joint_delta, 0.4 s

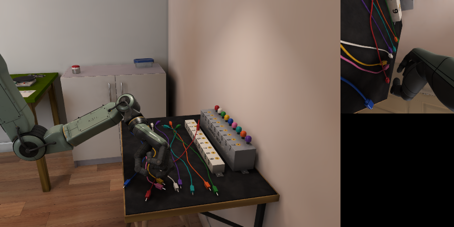R joints 3 10 104 -54 -87 -1, 556 -219 49, -33 -66 -67, 88 -48 4, 10, tips 22 36 129, 23 77 131, 8 52 89, -13 48 79. Torso joints 538. Base. Camera 443 -872 529, 24 90 -38, 97 -25 0

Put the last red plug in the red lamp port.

R521481499509532501499t500500500i500500500m500500500r500500500
